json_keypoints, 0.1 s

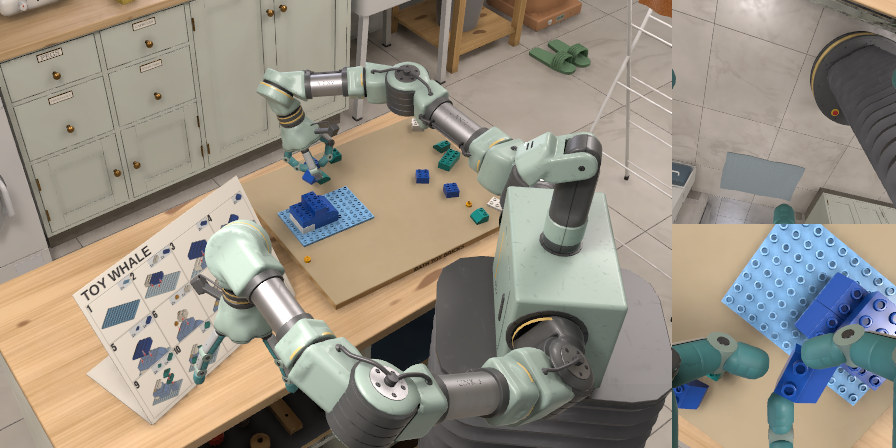R 486 -486 999, -36 2 -93, 67 71 -24, 29, tips 0 -19 130, 22 8 132, -23 11 132. L 508 219 1199, 0 0 -100, 0 -100 0, 142, tips 0 82 147, 71 -41 147, -71 -41 147. Base. Camera 300 1015 2253, 7 -73 -68, -99 -10 1
{"right": {"points": [529.2, -488.8, 1111.1, 470.1, -503.4, 1004.9, 502.9, -468.7, 993.2], "thumb": [0.0, -19.1, 129.5], "index": [21.6, 8.1, 132.1], "middle": [-23.2, 10.7, 132.3]}, "left": {"points": [507.8, 219.2, 1319.0, 507.6, 138.3, 1198.9, 507.6, 300.4, 1199.1], "thumb": [0.0, 82.0, 146.6], "index": [71.1, -41.1, 146.5], "middle": [-71.1, -41.0, 146.5]}, "base": [0.0, 0.0, 0.000]}

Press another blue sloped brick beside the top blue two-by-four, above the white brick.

{"right": {"points": [548.0, -443.2, 1109.1, 492.9, -447.2, 1001.2, 518.1, -424.9, 993.1], "index": [13.1, 7.3, 128.5], "middle": [-14.6, 8.9, 128.5]}, "left": {"points": [508.0, 219.7, 1318.9, 507.7, 138.7, 1198.8, 507.7, 300.8, 1198.9]}}
